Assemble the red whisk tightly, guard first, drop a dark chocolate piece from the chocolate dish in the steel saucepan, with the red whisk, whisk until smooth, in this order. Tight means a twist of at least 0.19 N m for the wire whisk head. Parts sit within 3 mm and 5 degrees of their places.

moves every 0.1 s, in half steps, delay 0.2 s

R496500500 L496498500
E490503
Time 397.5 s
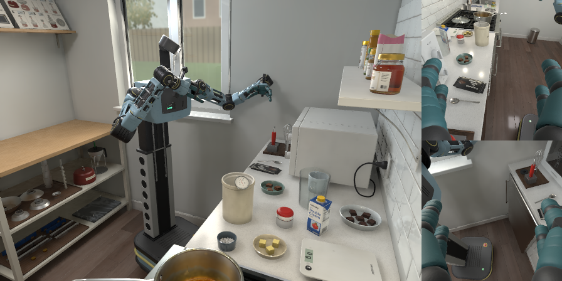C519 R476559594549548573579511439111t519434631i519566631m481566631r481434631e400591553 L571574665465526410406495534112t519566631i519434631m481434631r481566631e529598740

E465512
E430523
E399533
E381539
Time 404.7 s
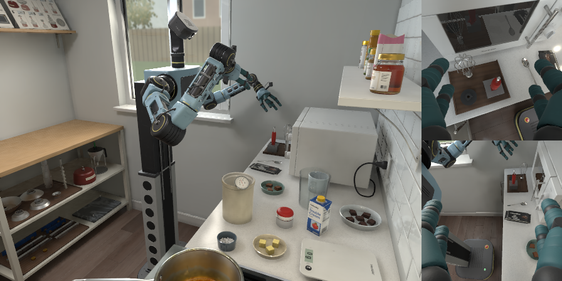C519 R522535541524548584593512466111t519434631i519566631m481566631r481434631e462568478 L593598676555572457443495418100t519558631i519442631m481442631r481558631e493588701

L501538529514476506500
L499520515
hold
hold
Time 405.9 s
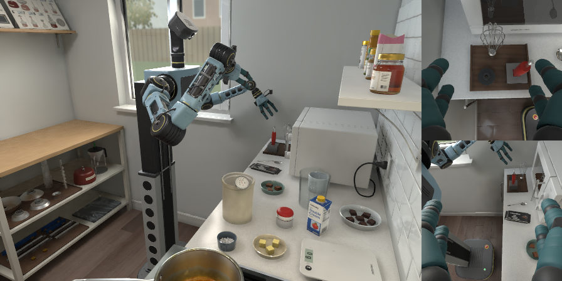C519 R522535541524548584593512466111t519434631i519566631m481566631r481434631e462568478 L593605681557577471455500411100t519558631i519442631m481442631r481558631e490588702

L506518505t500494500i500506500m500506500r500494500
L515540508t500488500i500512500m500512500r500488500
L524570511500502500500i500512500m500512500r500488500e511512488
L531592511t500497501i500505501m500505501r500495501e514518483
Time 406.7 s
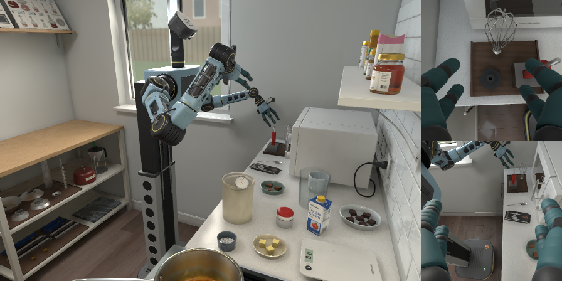C519 R522535541524548584593512466111t519434631i519566631m481566631r481434631e462568478 L600623683557577470454499411061t519540632i519463632m481463632r481537632e492591699

L516598491t500505500i500491500m500491500r500509500
L510576493
L507546496
L501524497
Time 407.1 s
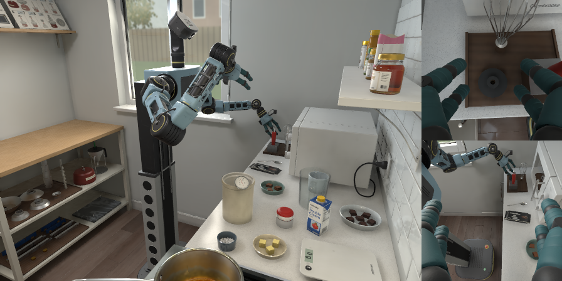C519 R522535541524548584593511466111t519434631i519566631m481566631r481434631e462568478 L603641681557577470453500411070t519544631i519457631m481457631r481542631e495595695

hold
hold
hold
hold
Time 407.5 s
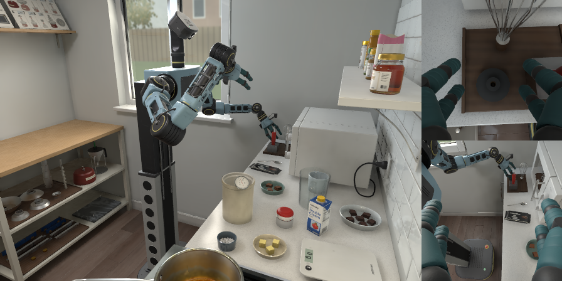C519 R522535541524548584593511466111t519434631i519566631m481566631r481434631e462568478 L603643681557577470454500411072t519544631i519456631m481456631r481544631e496595694

L503516497t500489500i500512500m500512500r500489500
L506534494
L508546491t500489500i500511500m500511500r500489500
L508546491t500498499i500503499m500503499r500496499
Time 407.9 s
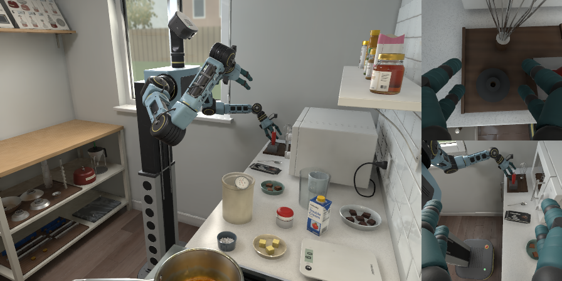C519 R522535541524548584593512466111t519434631i519566631m481566631r481434631e462568478 L604645681557577470454500411058t519537632i519463631m481463631r481538631e496596694

L504534492t500494499i500509499m500509499r500491499
L503522495t500498500i500503500m500503500r500498500
Lt500494499i500508499m500508499r500492499
Lt500496499i500506499m500509499r500491499
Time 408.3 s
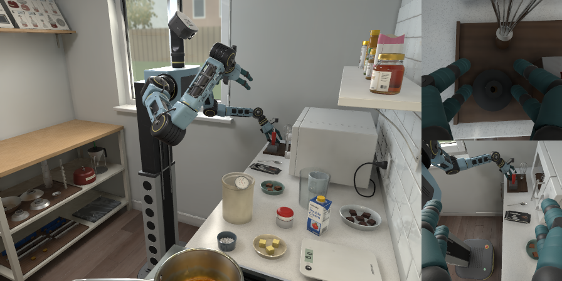C519 R522535540524548584593511466111t519434631i519566631m481566631r481434631e462568478 L605651679557577470454500411043t519530631i519471631m481469631r481532631e498597692

Lt500500501i500499500m500499500r500498500
Lt500502501m500497501
Lm500496501r500498501
hold
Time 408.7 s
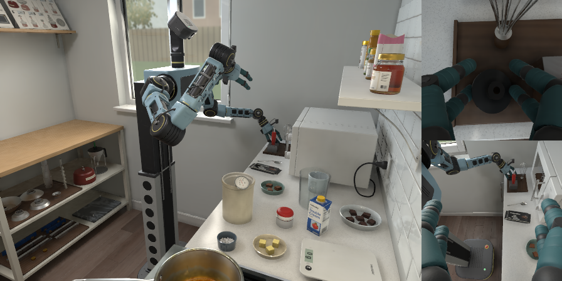C519 R522535540524548584593511466111t519434631i519566631m481566631r481434631e462568478 L605651679557577470454500411040t519529631i519472631m481472631r481531631e498597692

L499498503m500499500
L499484503r500497500
L499466503r500496500e495496504
L497438503e491492511
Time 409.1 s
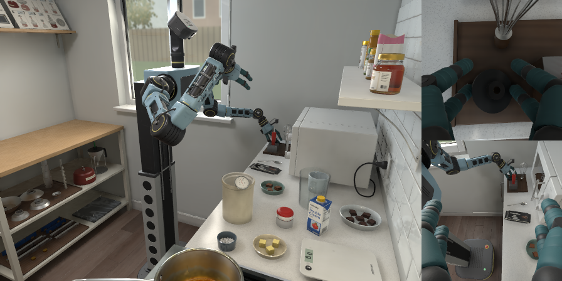C519 R522535540524548584593512466111t519434631i519566631m481566631r481434631e462568478 L605651679557577470454500411043t519530631i519471631m481470631r481531632e498597692

L492412501499500498500r500499500
L487384500r500501500
L484364497
L484350495e498468532
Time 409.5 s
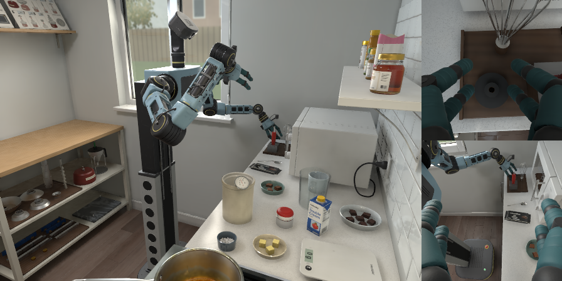C519 R522535541524548584593512466111t519434631i519566631m481566631r481434631e462568478 L605640680557577471454500411043t519530631i519470631m481470631r481529632e496595694

L484350488e505470528
L479368467e508476518
L475394441
L472434417
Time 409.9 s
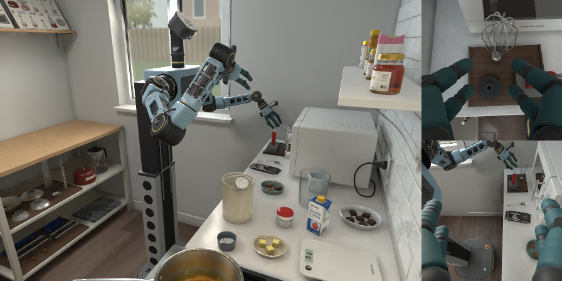C519 R522535541524548584593512466111t519434631i519566631m481566631r481434631e462568478 L602618678558576471454500411043t519530631i519470631m481470631r481530631e496591699

L472470404
L473496408
L480506423
L486506448
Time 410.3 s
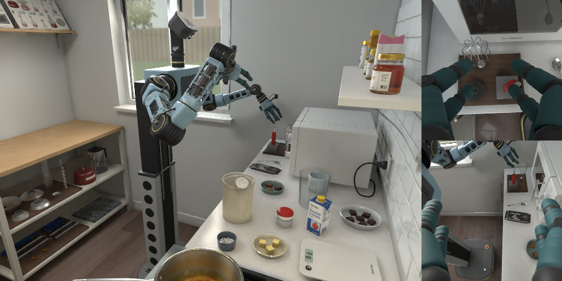C519 R522535540524548584593512466111t519434631i519566631m481566631r481434631e462567478 L599610665557577471454501411043t519530631i519470631m481470631r481530631e496590699

hold
hold
hold
hold
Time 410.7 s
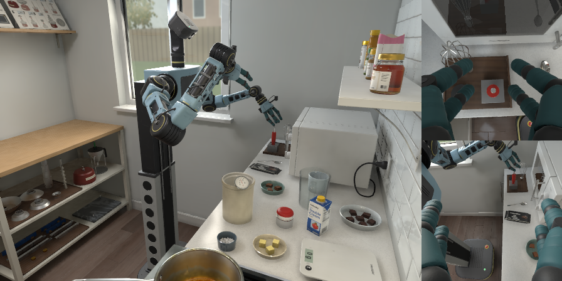C519 R522535540524548584593512466111t519434631i519566631m481566631r481434631e462567478 L597611659557576471454500411043t519530631i519470631m481470631r481530631e496591699

hold
L499500523t500512500i500488501m500489500r500512500
L501500548t500515500i500485501m500486500r500515500
L503500583i500487500e487496506
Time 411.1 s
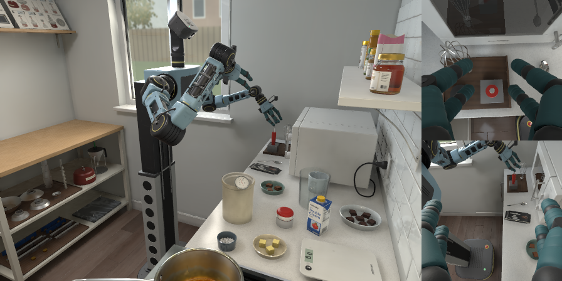C519 R522535540524548584593512466111t519434631i519566631m481566631r481434631e462567478 L597611660557576470454500411053t519535632i519466631m481466631r481534632e496591699

L507502607e488496508
L511524614e491498505
L515554606e496502499
L517588574i500499500e499510490
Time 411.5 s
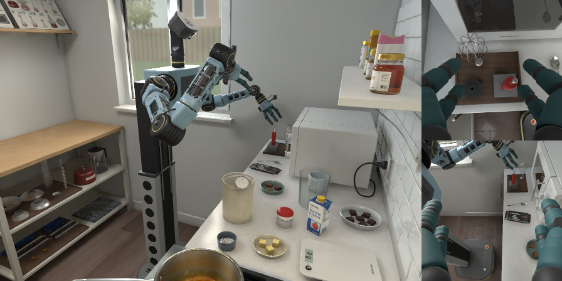C519 R522535541524548584593511466111t519434631i519566631m481566631r481434631e462568478 L599613675557576470453500412072t519545631i519456631m481456631r481544632e494590700

L516614539e503518482
L514626512e507524475
L514626498e510526472
L510606493e513524475
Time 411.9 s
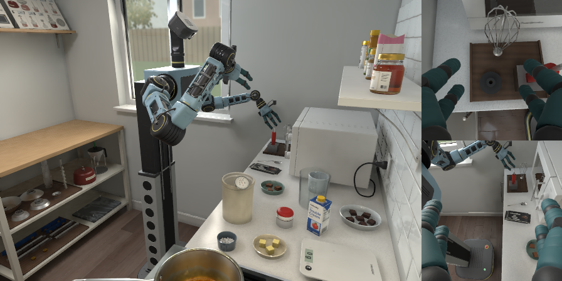C519 R522535541524548584593512466111t519434631i519566631m481566631r481434631e462568478 L602630682557576469453499412073t519545631i519456631m481456631r481544631e494592698

L506584492e512520479
L503552495e510512486
Le506506492
hold
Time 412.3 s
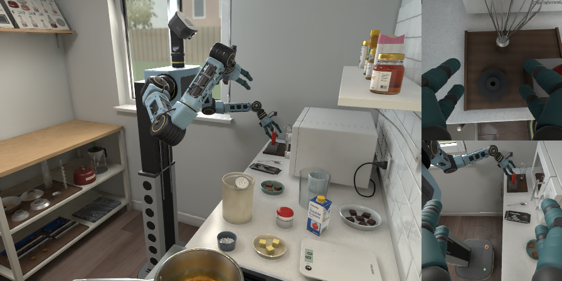C519 R522535541524548584593512466111t519434631i519566631m481566631r481434631e462568478 L603642681557576470454500411073t519545631i519456631m481456631r481544631e495596694

hold
hold
hold
L503516495501500502500t500499500i500502500m500502500r500498500
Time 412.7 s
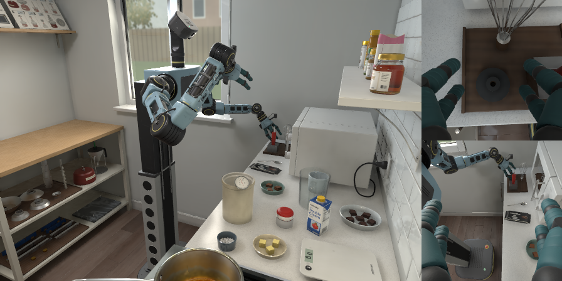C519 R522535541524548584593512466111t519434631i519566631m481566631r481434631e462567478 L603643681557576470454500411073t519545631i519456631m481456631r481544631e495596694

L508534491t500495500i500508500m500508500r500492500
L510544491t500499500i500502500m500502500r500499500
L510544491t500494500i500508500m500508500r500493500
L505532494t500499500i500499500m500499500r500501500
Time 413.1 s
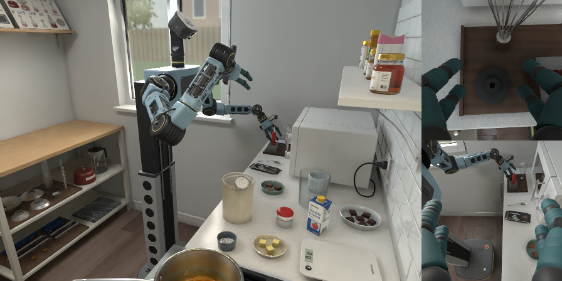C519 R522535541524548584593511466111t519434631i519566631m481566631r481434631e462567478 L605647680557577470454500411066t519542631i519460631m481460631r481540632e497596693

L503520495
hold
hold
hold
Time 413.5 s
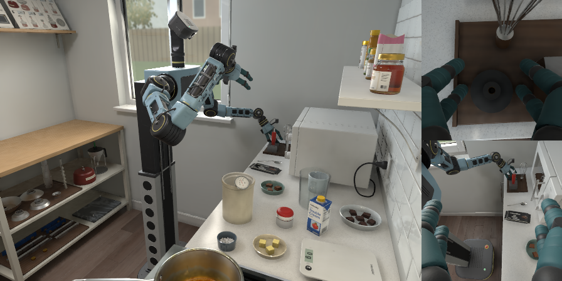C519 R522535541524548584593512466111t519434631i519566631m481566631r481434631e462567478 L605651679556577470454500411064t519541631i519460631m481460631r481540632e499597691

hold
L498498501t500489500i500511500m500510500r500489500
L498498501499500498500t500497500i500505500m500505500r500496500
Lt500497500
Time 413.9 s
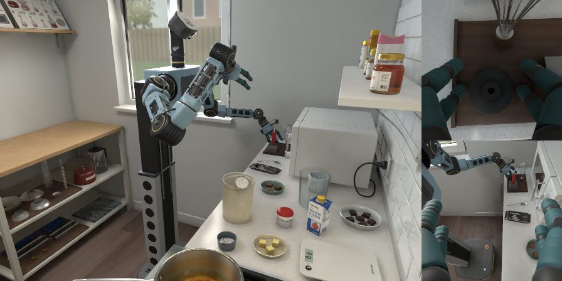C519 R522535541524548584593512466111t519434631i519566631m481566631r481434631e462567478 L606652679556577470454500411062t519539631i519460631m481461631r481540632e499597691

Lt500495500i500505500m500505500r500495500
Lt500496499i500504499m500504499r500495499
Lt500493498i500510498m500510498r500489498
Lt500492498i500514497m500515497r500485497
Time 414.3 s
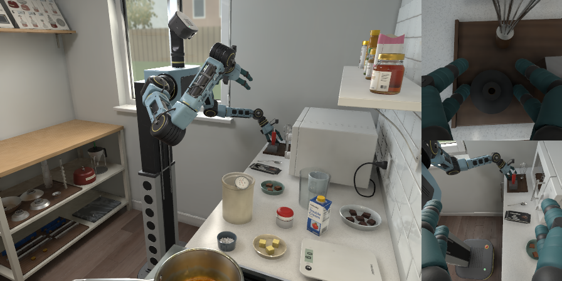C519 R522535541524548584593512466111t519434631i519566631m481566631r481434631e462567478 L606652680557577470454500411049t519532631i519467631m481466631r481534632e498597691

Lm500515497r500485497
Lr500485497
Lt500504501i500492502m500503500r500496500
L498496501t500505502m500504501
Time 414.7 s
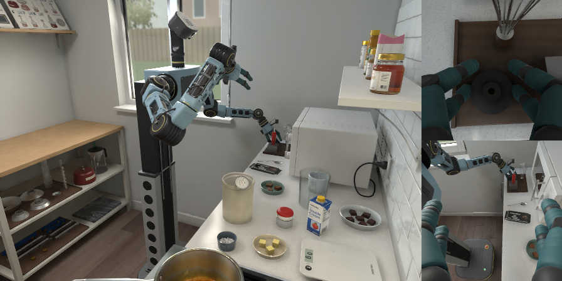C519 R522535541524548584593512466111t519434631i519566631m481566631r481434631e462567478 L606652680557577470454500411029t519525629i519480629m481467631r481533631e498597691

L498482501m500505500r500495500
L496462501m500506500
L494436500m500507499r500493499e492490513
L491414499r500492499e489486518
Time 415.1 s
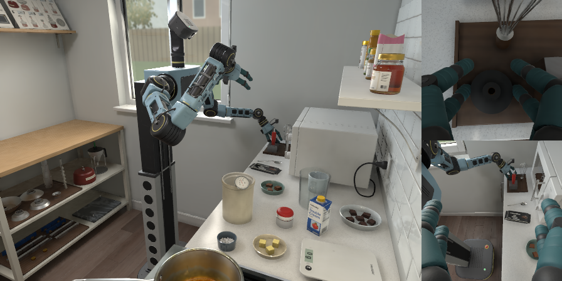C519 R522535541524548584593512466111t519434631i519566631m481566631r481434631e462567478 L606649680557576470454500411043t519530631i519470631m481467632r481534632e498597692

L489386497m500508499e489480524
L486366496r500491499e493474532
L484350495m500509499r500490499e498468532
L482348489e503468530
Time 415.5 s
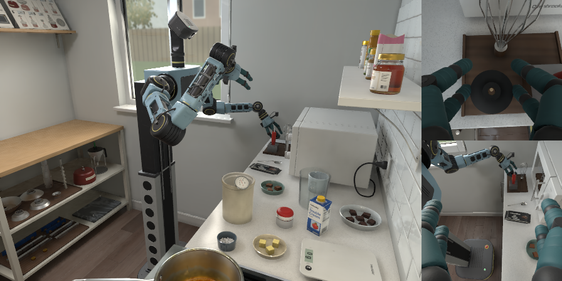C519 R522535541524548584593512466111t519434631i519566631m481566631r481434631e462568478 L604634680557576470454500411044t519530631i519470631m481467632r481534632e496594695

L479364467m500510499r500489498e507474523
L475392441m500511498r500489498e509484514
L472434417r500488498
L470470405m500512498
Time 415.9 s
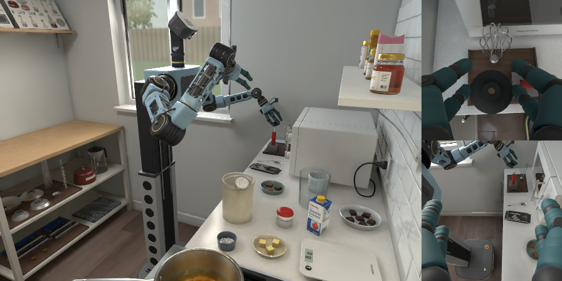C519 R522535541524548584593512466111t519434631i519566631m481566631r481434631e462568478 L602613676557576470454500411044t519530631i519470631m481467632r481533631e496590699

L473496408m500513498r500487498
L477506421
L485506446m500514498
Lm500514497r500486497
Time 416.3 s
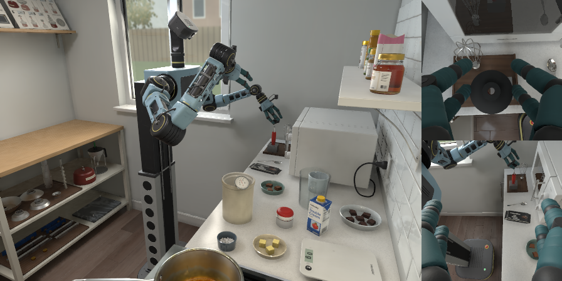C519 R522535540524548584593512466111t519434631i519566631m481566631r481434631e462568478 L598610662557577471454500411044t519530631i519470631m481467632r481533631e496591699

L494500489m500515497r500485497
hold
Lm500516497r500484497
hold
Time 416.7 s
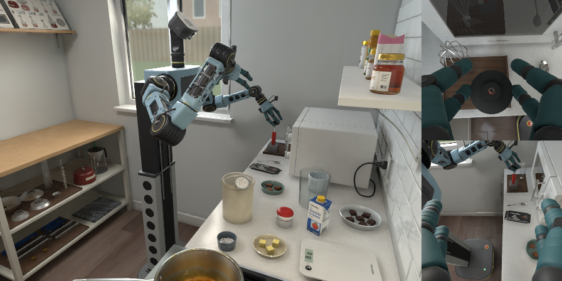C519 R522535540524548584593512466111t519434631i519566631m481566631r481434631e462568478 L597611658557577470454500411044t519530631i519470631m481467631r481533631e496591699

Lm500517497
L497500499m500517496r500483496
L497504499m500518496r500482496
L498508501
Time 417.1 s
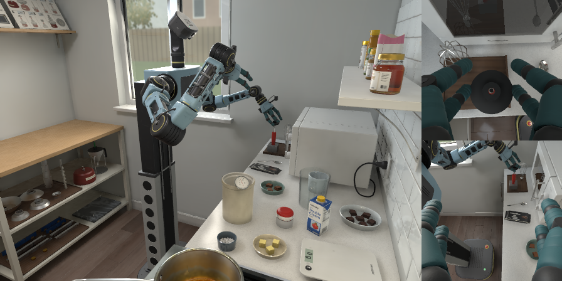C519 R522535540524548584593512466111t519434631i519566631m481566631r481434631e462568478 L597611658557577470454500411044t519530631i519470631m481467631r481533631e496591699

L498512501r500481496
L498514501m500519496
L497518499r500480495
L497524499m500520495
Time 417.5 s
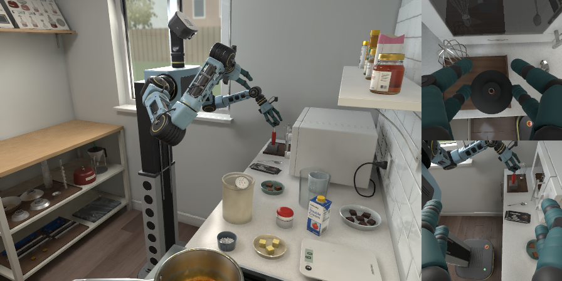C519 R522535540524548584593512466111t519434631i519566631m481566631r481434631e462568478 L597613658557577470454500411044t519530631i519470631m481467631r481533631e496592698

L498530501
L498536501m500521495r500479495
L496538501
L496532501m500522495
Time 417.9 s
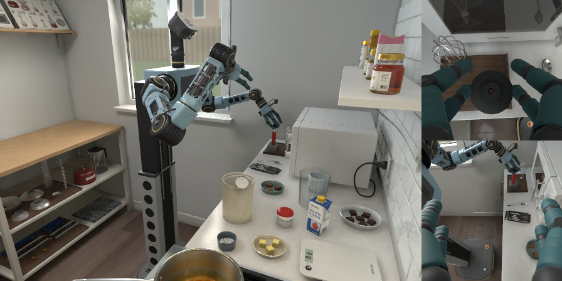C519 R522535540524548584593512466111t519434631i519566631m481566631r481434631e462568478 L597617658557577470454500411044t519530631i519470631m481467631r481533631e495592698

L496524501r500478494
L498514501m500522494
L497508499m500523494r500477494
hold
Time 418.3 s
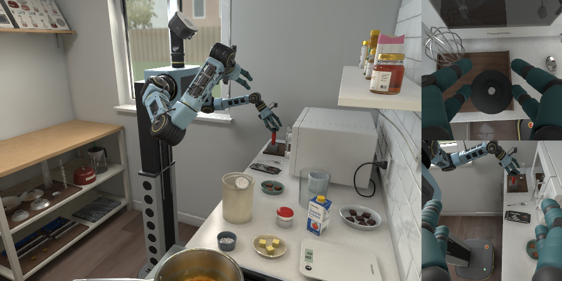C519 R522535540524548584593512466111t519434631i519566631m481566631r481434631e462568478 L597622658557577470454500411044t519530631i519470631m481468631r481532631e494593697

Lm500524494r500476494
L498500501
Lr500475493
Lm500525493
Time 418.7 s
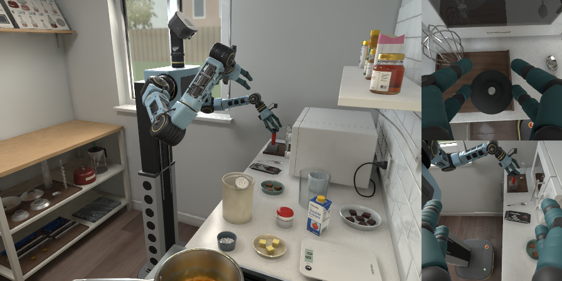C519 R522535540524548584593511466111t519434631i519566631m481566631r481434631e462568478 L597622658557577470454500411044t519530631i519470631m481468631r481532631e494593697

hold
Lt500507500i500494500m500520495r500480495
Lt500513500i500488500m500512497r500488497
Li500488500m500510498r500490498
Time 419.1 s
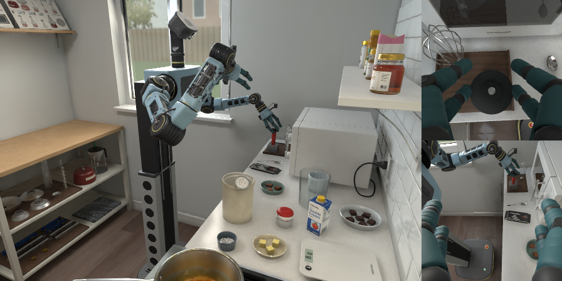C519 R522535540524548584593512466111t519434631i519566631m481566631r481434631e462568478 L597622658557577470454500411045t519531631i519469631m481468631r481532631e494593697

Lm500509498r500491498
Lm500507499r500493499
Lm500505499r500495499
Lm500504499r500496499
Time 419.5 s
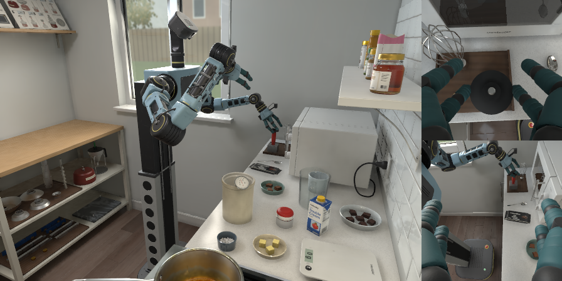C519 R522535540524548584593512466111t519434631i519566631m481566631r481434631e462568478 L597622658557577470454500411068t519542631i519458631m481467631r481533631e494593697

Lm500502499r500498499
Lm500501500r500500499
Lm500499500r500501500
Lm500497500r500502500
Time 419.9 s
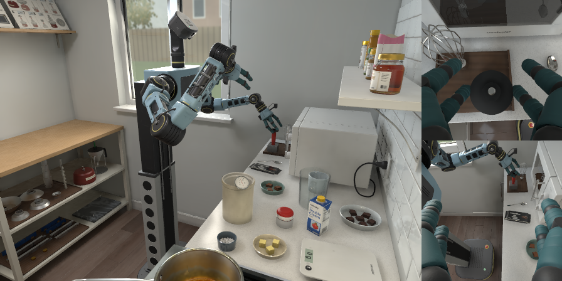C519 R522535540524548584593512466111t519434631i519566631m481566631r481434631e462568478 L597622658557577470454500411069t519543631i519458631m481466630r481534630e494593697

Lm500496501r500503501
Lm500495501r500505501
Lm500494501r500506501
L496496501m500495500r500505500
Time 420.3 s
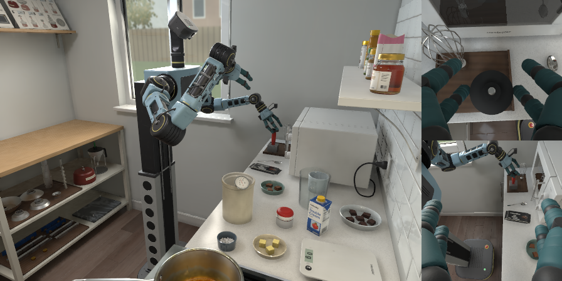C519 R522535540524548584593512466111t519434631i519566631m481566631r481434631e462568478 L597622658557577470454500411069t519543631i519458631m481462631r481538631e494593697

L492482502r500504500e501502497
L489464504501498502500
L489452504494488508500
L491448505486472517500
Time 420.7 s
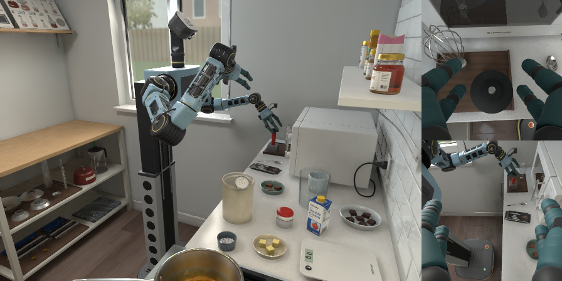C519 R522535540524548584593512466111t519434631i519566631m481566631r481434631e462568478 L596619659557577470454500411069t519543631i519458631m481458631r481542631e493593697

L499456504472448530500
L508464506461426544500
L517472507454406552500e573508471
L526476511453394557500e585506465
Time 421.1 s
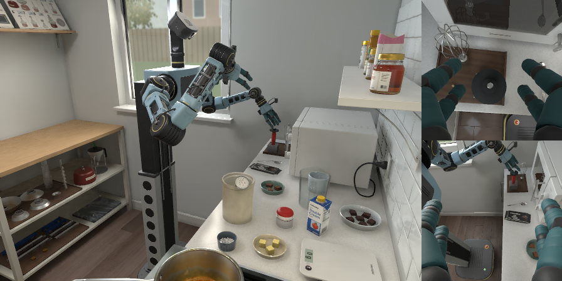C519 R522535540524548584593511466111t519434631i519566631m481566631r481434631e462568478 L596613659553580473475484404069t519543631i519458631m481458631r481542631e498593696

L533480513455386556500e590504459
L538482513457382556500e594496458
L542486514462378552500e592478471
L545488517466376551500e589460484
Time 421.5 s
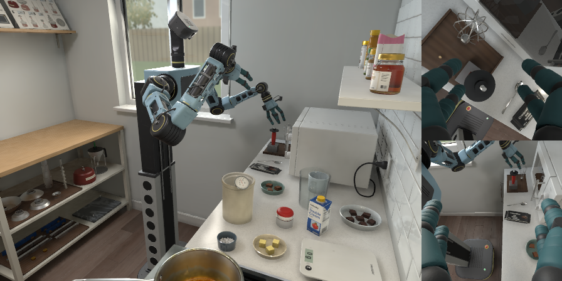C519 R522536540524548584593512466111t519434631i519566631m481566631r481434631e462568478 L601611661541589479538463415069t519543631i519457631m481458631r481542631e511594691

L548490518471374547500e585444496
L548492520475372546500e580434500
L546494521480370542500e577436492
L544496520485368540500e572440481
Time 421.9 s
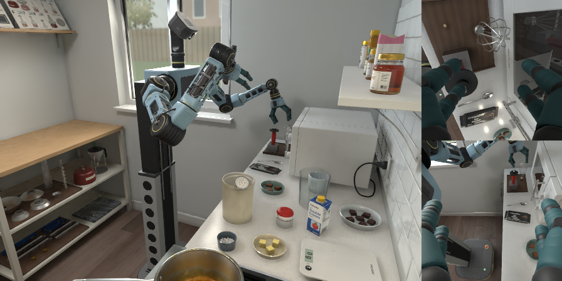C519 R522535541525548584593511466111t519434631i519566631m481566631r481434631e462568478 L609610664525596486592472473069t519543631i519457631m481458631r481542631e524587689

L539498517491368537500e569444474
L536500514494368533500e565446467
L529502512499370530500e558450465
L522502510502376527500e551454463
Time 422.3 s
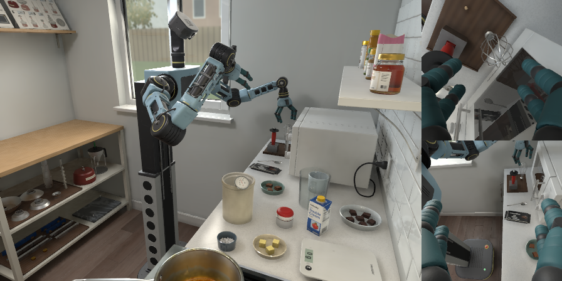C519 R522535541525548584593511466111t519434631i519566631m481566631r481434631e462568478 L616610667512599494591492542069t519543631i519457631m481458631r481542631e536578685

L513502507505394522500e542466466
L508500504505418515500e531474471
L501500502505450509500
L498498501503474503500
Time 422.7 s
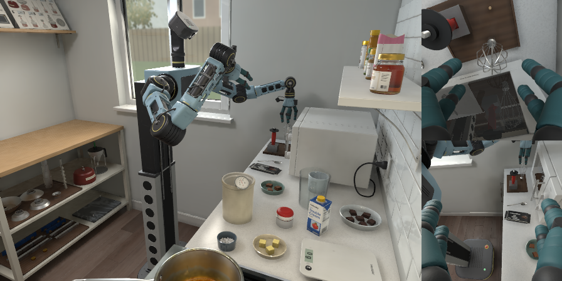C519 R522536540524548584593511466111t519434631i519566631m481566631r481434631e462568478 L618611668501600499556500583069t519543631i519457631m481458631r481542631e542572680

hold
hold
hold
hold
